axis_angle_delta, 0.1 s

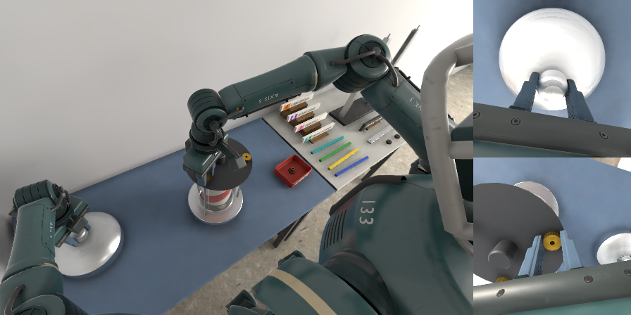R 406 149 282, 1 0 -100, -47 88 0, 25. L 523 478 89, 1 0 -100, 65 -76 0, 39. Base. Camera 122 315 766, 47 -43 -77, -56 -82 11

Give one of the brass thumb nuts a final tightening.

right rotation: 0.00 0.00 -1.00 15.4; gripper: 1.9
left position: 0.0 0.0 -0.2; rotation: 0.27 0.95 -0.18 0.2; gripper: 2.9
